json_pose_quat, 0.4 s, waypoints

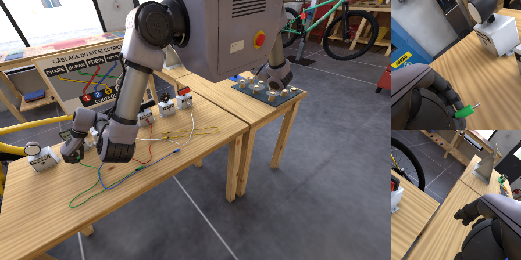R 400 -328 213, 0 2 -100, 100 0 0, 96, tips 15 -12 123, 26 106 124, 5 106 125, -16 106 122, -40 102 103. L 346 577 79, 2 -1 -100, 0 -100 1, 7, tips 15 -38 123, 22 -60 125, 5 -59 124, -12 -43 56, -28 -40 51. Base. Camera -454 426 672, 66 -41 -63, -58 -81 -7
{"right": {"position": [0.400, -0.328, 0.213], "rotation": [0.010, -0.708, -0.706, -0.008], "gripper": 0.096, "thumb": [0.015, -0.012, 0.123], "index": [0.026, 0.106, 0.124], "middle": [0.005, 0.106, 0.125], "ring": [-0.016, 0.106, 0.122], "little": [-0.040, 0.102, 0.103]}, "left": {"position": [0.346, 0.577, 0.079], "rotation": [0.004, 1.000, -0.001, 0.010], "gripper": 0.007, "thumb": [0.015, -0.038, 0.123], "index": [0.022, -0.060, 0.125], "middle": [0.005, -0.059, 0.124], "ring": [-0.012, -0.043, 0.056], "little": [-0.028, -0.040, 0.051]}, "base": [0.000, 0.000, 0.000]}

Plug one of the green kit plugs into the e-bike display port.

{"right": {"position": [0.400, -0.330, 0.214], "rotation": [0.010, -0.708, -0.706, -0.007], "index": [0.026, 0.105, 0.124]}, "left": {"position": [0.346, 0.574, 0.078], "gripper": 0.000, "thumb": [0.016, -0.044, 0.121], "index": [0.021, -0.055, 0.123], "middle": [0.005, -0.055, 0.123], "little": [-0.027, -0.040, 0.051]}, "base": [0.000, -0.002, -0.001]}
